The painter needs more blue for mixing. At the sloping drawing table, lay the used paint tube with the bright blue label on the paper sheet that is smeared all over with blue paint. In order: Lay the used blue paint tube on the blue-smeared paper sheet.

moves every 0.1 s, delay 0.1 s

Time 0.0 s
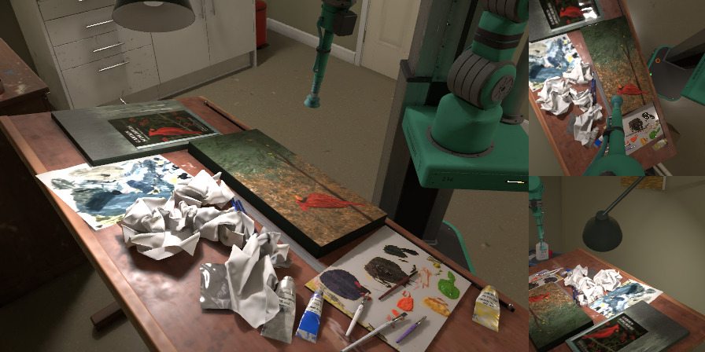C540 R521609434486599504586510550040e616523475

hold
R500503493499503500500
R500507482496507500500
R501513470493510501500
R501516463490512502500
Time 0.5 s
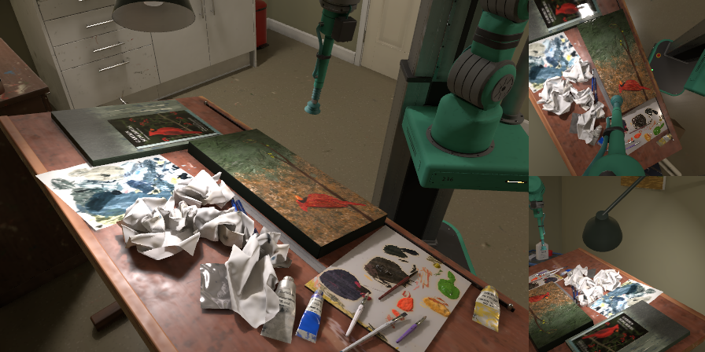C540 R521613426486599500590513541040e614523474

R501518459488512504500
R500518458486511506500
R501518457486511506500
R501518457486513506500
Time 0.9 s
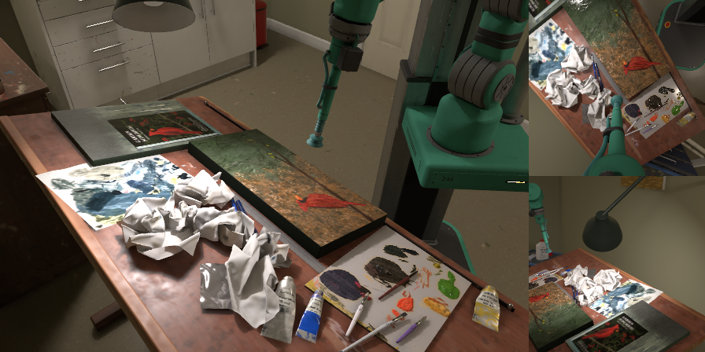C540 R521621408478596485595525520040e614524473

R500518457486513505500
R500518457486512505500
R500518457485511505500
R501519457484511504500
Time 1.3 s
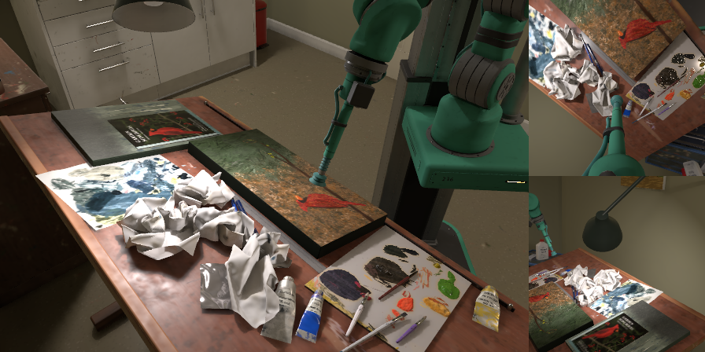C540 R521630389467590472594533496040e614526470

R501519457484510503500
R501519456483509502500
R500520457483509501500
R499521458483510500500
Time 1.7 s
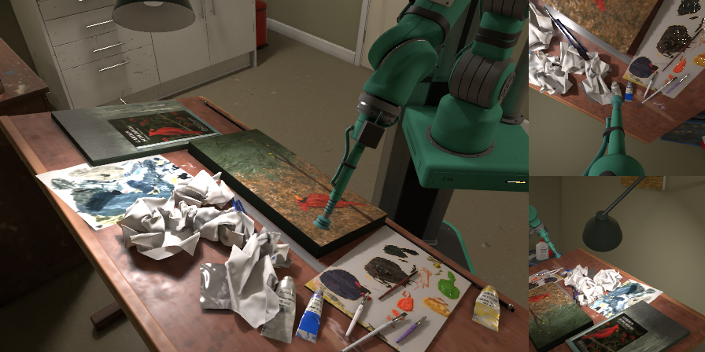C540 R521638370460581458591532474040e610530464

R499523459484510499500
R499524461484510497500
R499523466486509496500
R499520473488507496500
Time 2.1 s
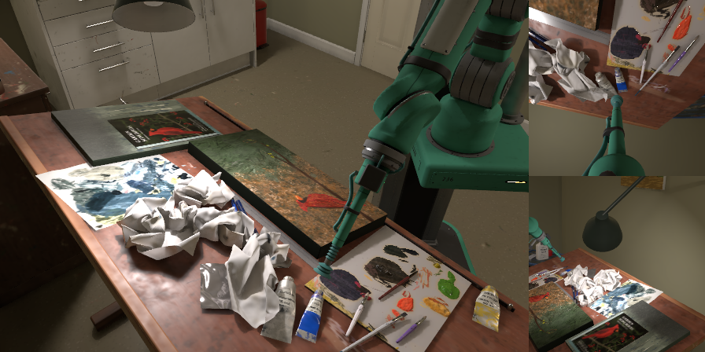C540 R521649353456573447587520455040e604536453

R500512482492505497500
R501505492
hold
hold
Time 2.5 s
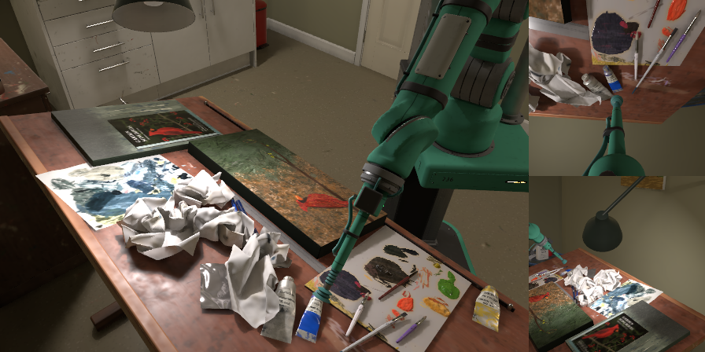C540 R521652349456570445585514450040e602539450

hold
hold
hold
R501499500
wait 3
R501500499501500499500
R501502498503500498500
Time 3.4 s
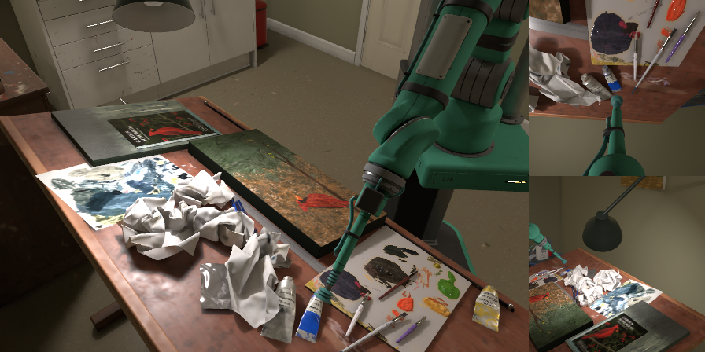C540 R521653349456571445585514450040e602539450

R498503499505501497500
R496503500505502498500
R497503500505502498500
R498503500504501498500
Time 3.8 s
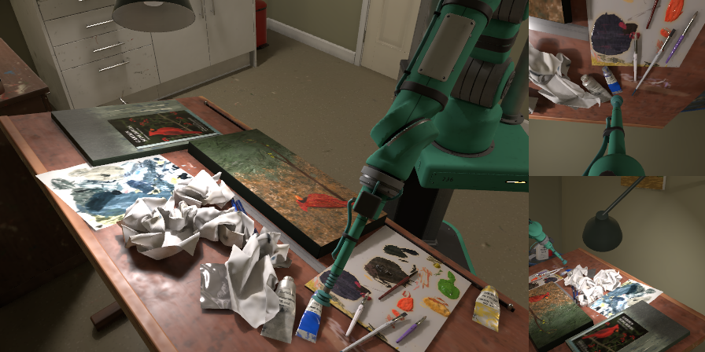C540 R520654348458576450585514449040e600540447

R498504499506501497500
R497506499510502495500
R496508498514503492460
R496509497515503491500
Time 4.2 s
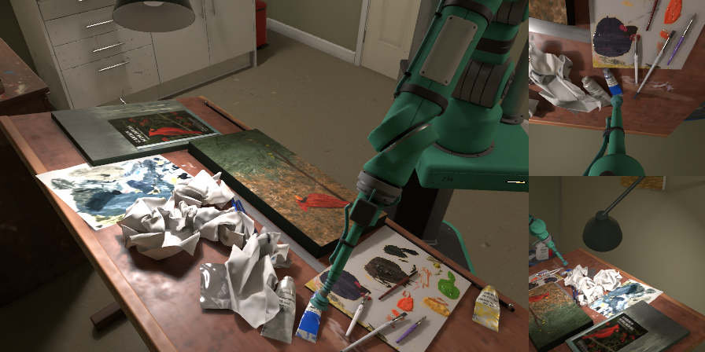C540 R519657348462584461585515449040e597542441

R497509497515503492500
R497509498516503492500
R497510499515503492500
R497513499512503493500
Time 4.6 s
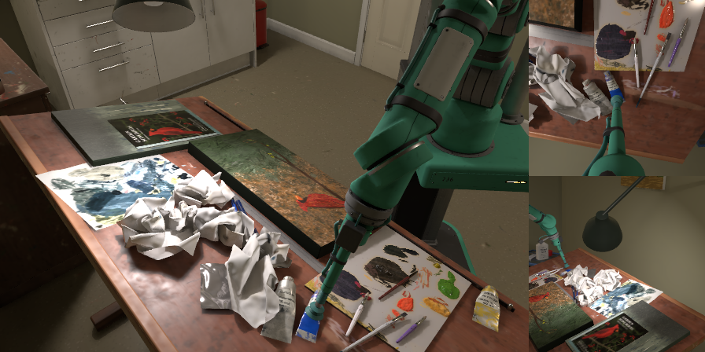C540 R517661346472595483585516449000e589550429

R498514500508502495500
R498513500
R499509500501500500500
R500505501
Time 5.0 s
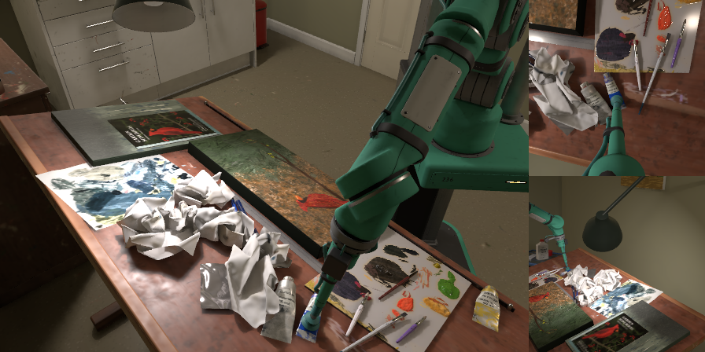C540 R516667346477597494584516449000e585556423

R500501501
R501494502
R503484504498500501500
R504475505493499504500
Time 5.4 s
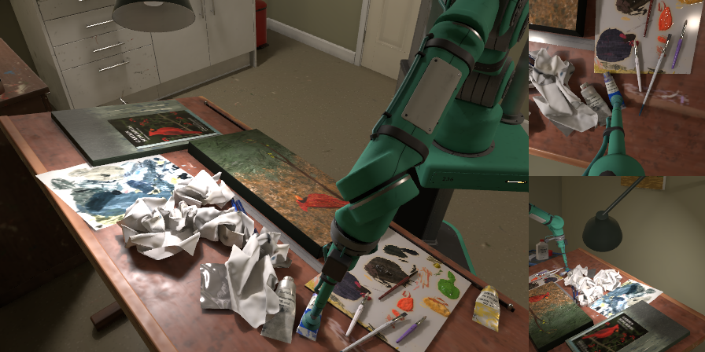C540 R517665346477597494584517449000e586554425

R504473505489498506500
R503475505487497507500
R501479505486497507500
R501481504486497508500
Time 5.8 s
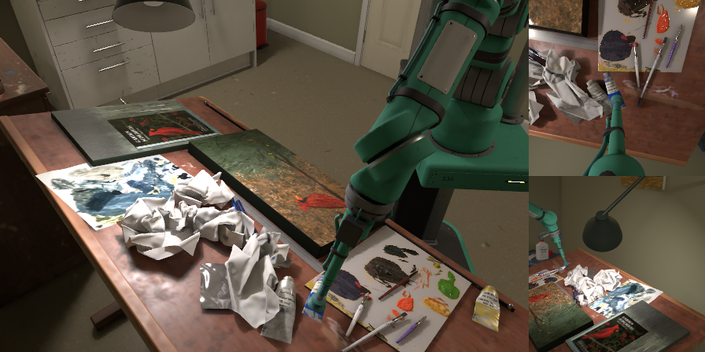C540 R519654349469592478585516449000e595543438

R501481504486497508500
R501481504485498508500
R500480505485498508500
R500477507487497508500
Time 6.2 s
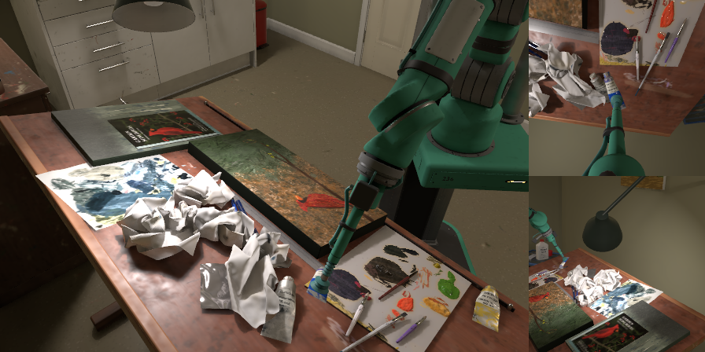C540 R519647351460582460584516449000e601538448

R499478507489497507500
R498488504
R498497500498500501500
hold
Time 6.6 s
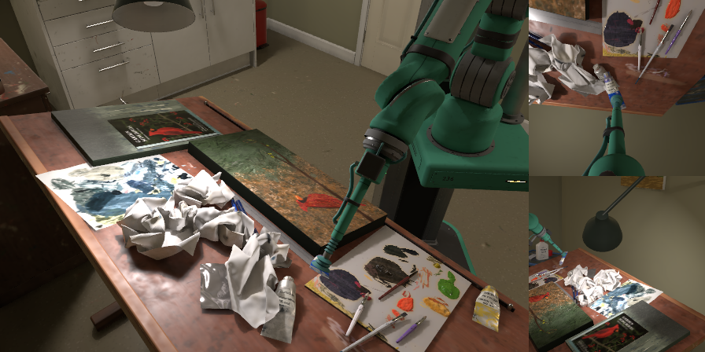C540 R519639354455571446585516449000e606534457

hold
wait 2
R499502498
R498502497
hold
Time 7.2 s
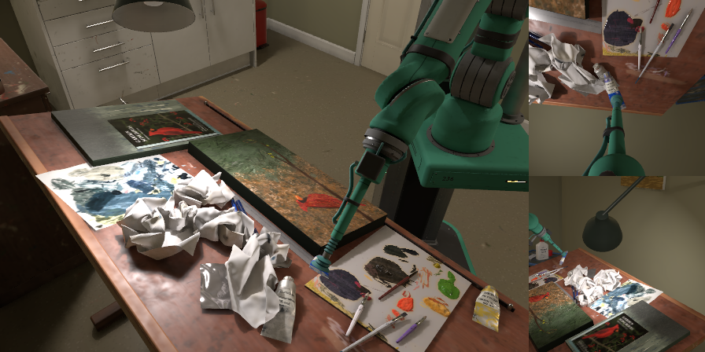C540 R519639354455571446585516449000e606534457

hold
R493496507500499504500
R484493516501497508500
R477491523504495510500
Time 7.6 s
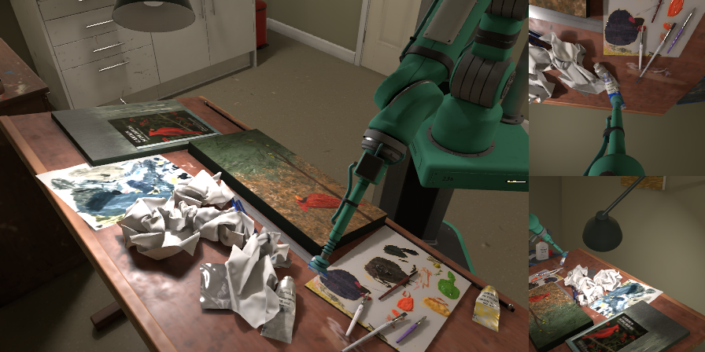C540 R517638356452569446585519450000e607534459

R471491528509493511500
R467491531512492512500
R465492532512493512500
R464494533512493511500
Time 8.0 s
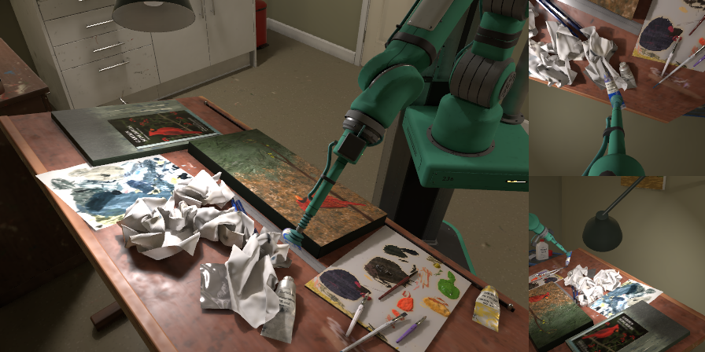C540 R505634368446568450584540464000e606532462

R464496533513492511500
R464497533514492511500
R463498533514492512500
R463499533514492511500
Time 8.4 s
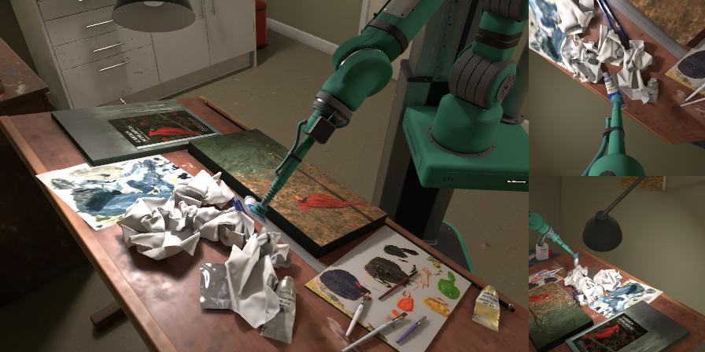C540 R490632382441568457579559484000e602532464

R463499532513493510500
R464499532514493510500
R464500532515492510500
R464499532515492509500
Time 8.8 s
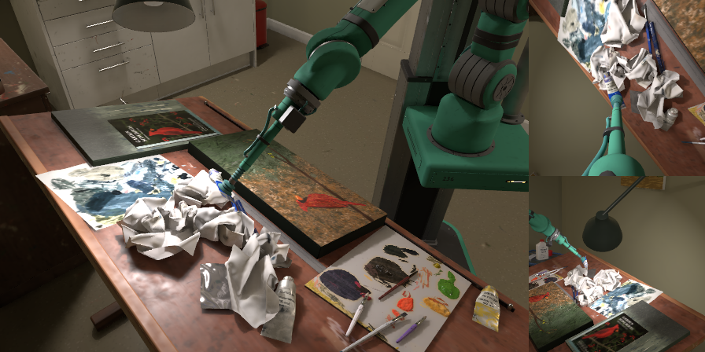C540 R474631396435567464569572507000e596534465

R464500533514492509500
R464500532515492509500
R464499532515493508500
R464499532515493507500
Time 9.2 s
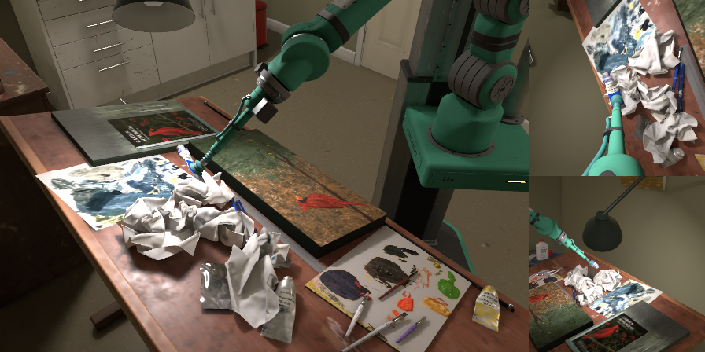C540 R461631409431565469559576529000e591535466

R465500532516492507500
R465504530516492507500
R464509528515492507500
R466518523515491507500
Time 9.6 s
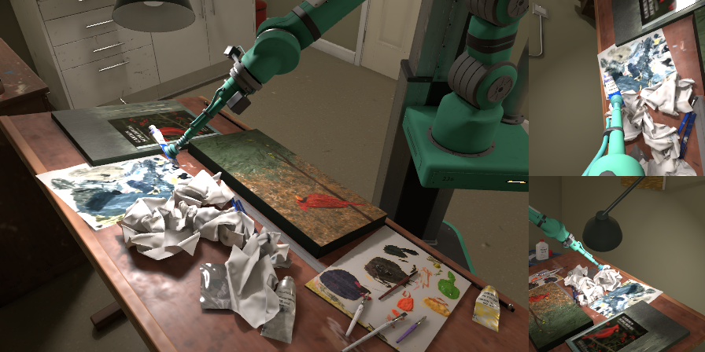C540 R444632424427564477544571556000e579540467

R471526517515491505500
R479531509513492499500
R486531501510494492500
R491526497508497486500
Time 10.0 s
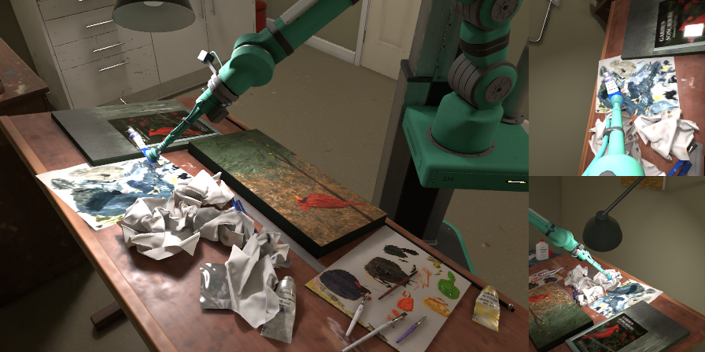C540 R433644430428567481534558574000e568548466

R495520496506499483500
R496517496506499482500
R497516496505499482500
R497515496505500484500
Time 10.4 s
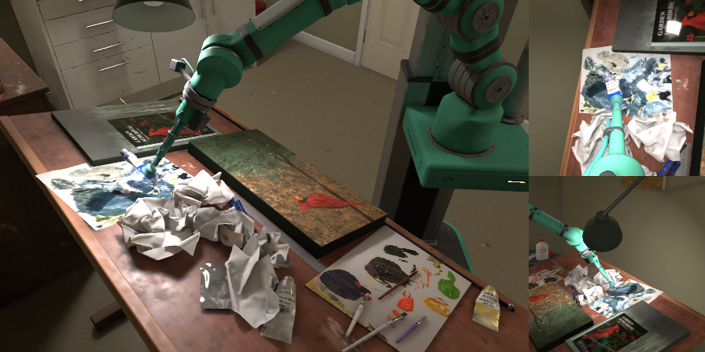C540 R430652429447584487544540580000e556557462

R497515497505500485500
R496516497504500486500
R496517496503499488500
R497516496503499492500
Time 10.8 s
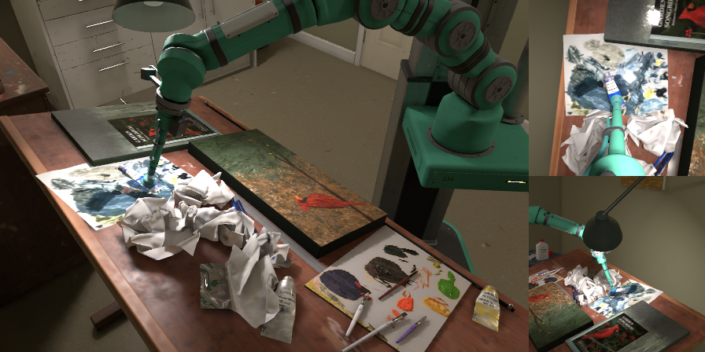C540 R429659427466594493551524583000e544571458

R498512497
R498506499500500499530
R499502500
Re499509500
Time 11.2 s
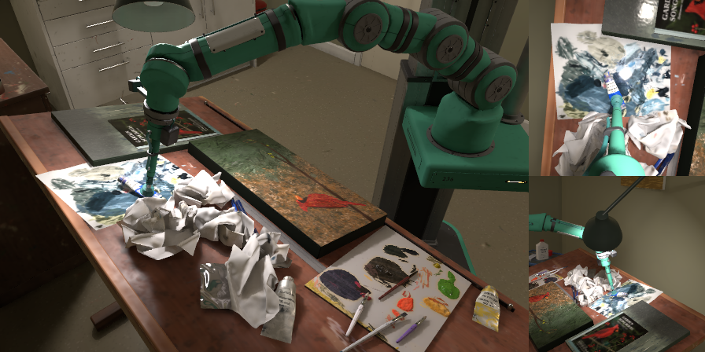C540 R428663426471596495551520583000e542576457

hold
Re499506499
hold
hold
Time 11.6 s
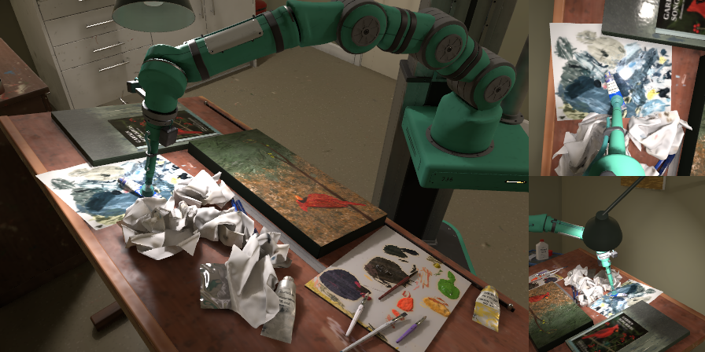C540 R428664426471596495551520583040e542577457

hold
hold
hold
R502499501
R503498501
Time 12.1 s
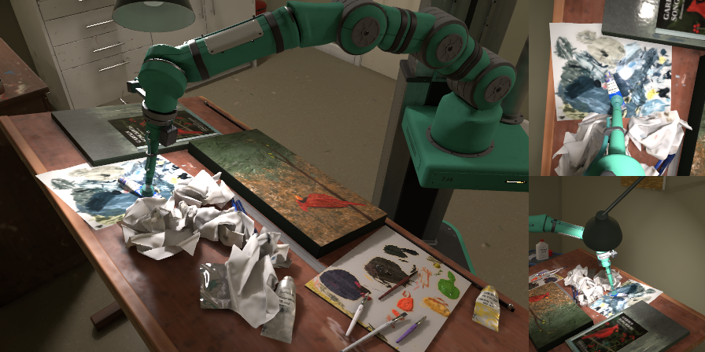C540 R428664426471596495551520583040e542577457

hold
hold
hold
R500498500
R500495500
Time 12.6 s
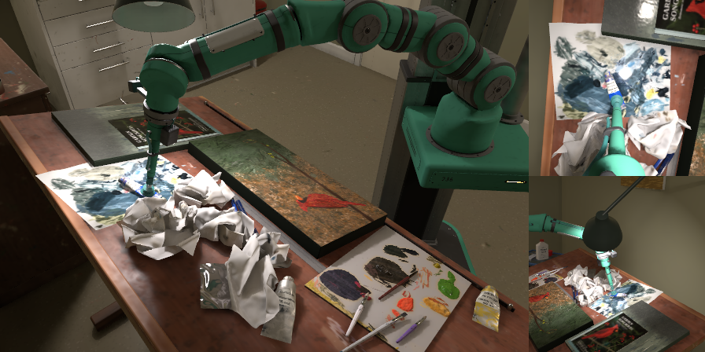C540 R428663426471596495551520583040e542576457

R500491500500500501500
R502486501499500504500
R505483502498500508500
R506482503497500512500
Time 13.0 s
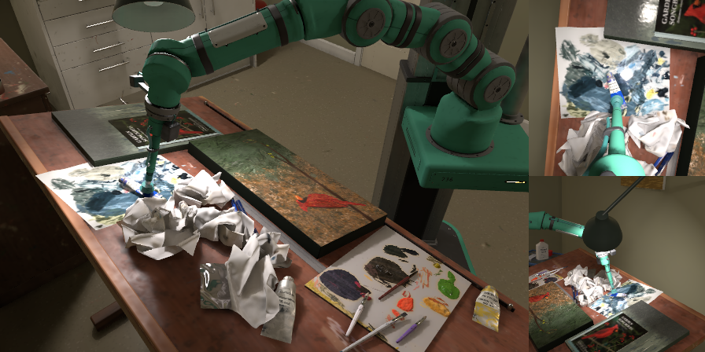C540 R429659427465594493550524583040e546569458

R507485503496499514500
R508487503495499514500
R510486503495500515500
R510486503495500516500
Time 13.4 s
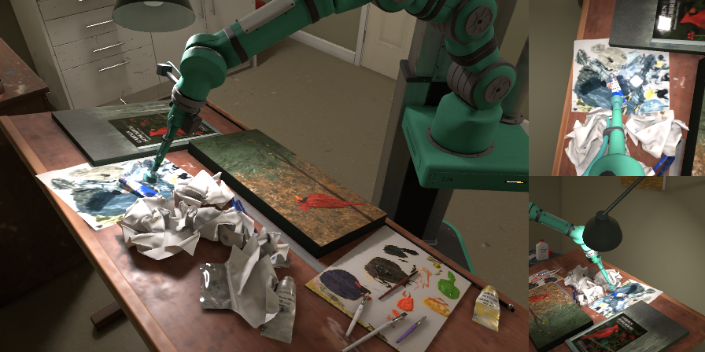C540 R432653428446583487542540581040e560555463

R511486503495499517500
R514484504495499516500
R520480505496499514500
R523478506497500510500
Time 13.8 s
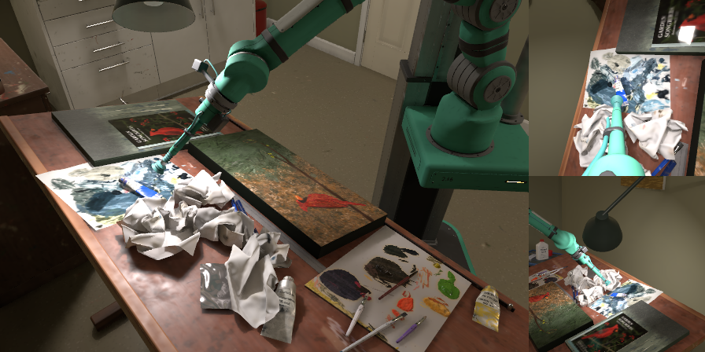C540 R439646430428567481530555578040e574546467

R525479507499500504500
R521483505
R511491502
hold
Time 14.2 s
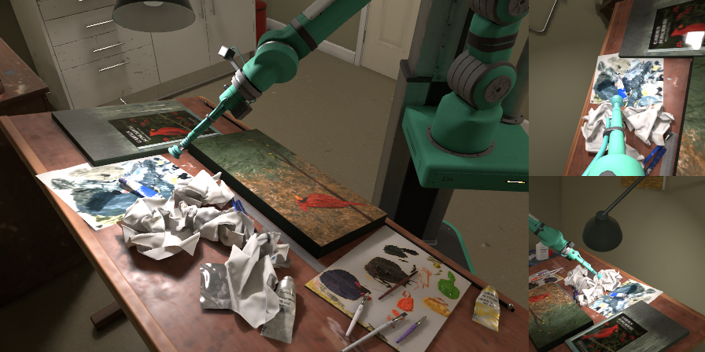C540 R447639432426564480528557577040e583541469

hold
R500499500
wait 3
R500498500
hold
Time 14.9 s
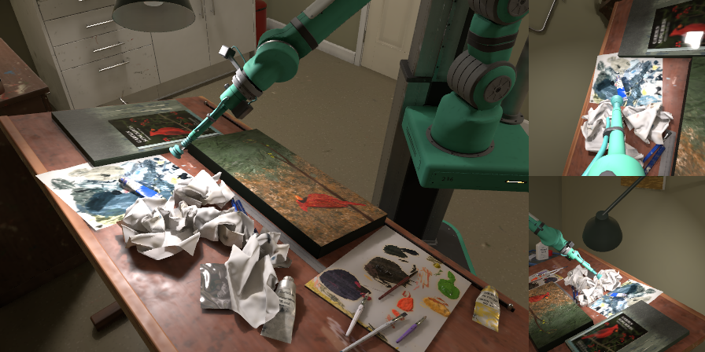C540 R447639432426564480528556578040e583541469

R500499500
hold
hold
hold
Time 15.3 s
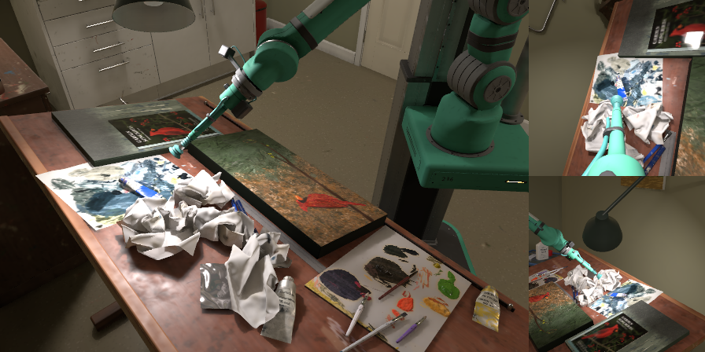C540 R447639433426564480528556578040e583541469

hold
hold
hold
hold
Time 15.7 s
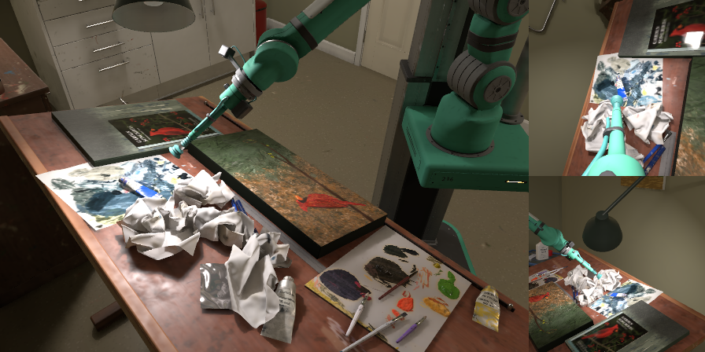C540 R447639433426564480528556578040e583541469

done
